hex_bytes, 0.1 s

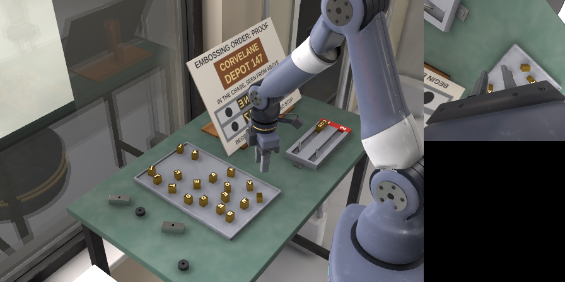R 123 810 983, 0 100 1, 26 1 -97, 32. Base. Camera 874, -1 60 80, 100 2 0

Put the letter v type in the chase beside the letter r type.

76C87280D7FF7FE85CB4D800800800
